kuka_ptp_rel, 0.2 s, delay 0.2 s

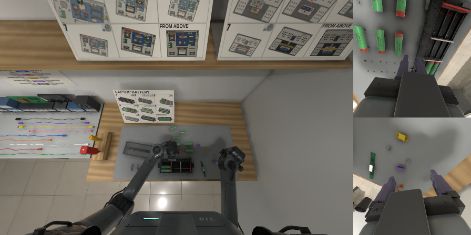R joints -24 -9 10 109 34 -83 -92, 259 -314 87, 0 0 -100, 71 -70 0, 94. L joints -6 2 -29 89 -48 -88 -13, 270 29 67, -10 0 -99, -99 0 10, 22. Torso joints 640. Base. Head 0 69. Camera 216 0 948, 36 0 -93, 0 -100 0

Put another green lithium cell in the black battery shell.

L: PTP_REL {A1 2.44, A2 1.00, A3 -3.49, A4 -1.70, A5 2.31, A6 2.24, A7 0.98}
